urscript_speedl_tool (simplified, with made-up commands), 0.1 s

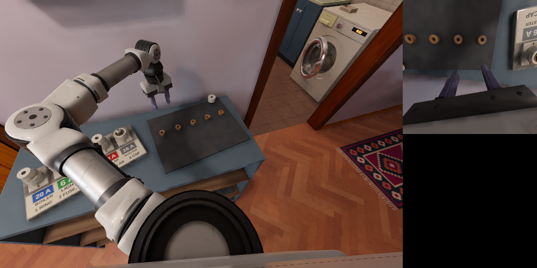R -174 488 531, 0 100 -1, -78 0 -62, 52. Base. Camera 1423, 0 80 60, 100 0 0

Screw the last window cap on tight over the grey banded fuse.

speedl(in_tool([0.023, -0.234, -0.003, 0.02, 0.04, 0.29]), a=5)
rq_move(135)
set_base([0.000, 0.000, 0.00])
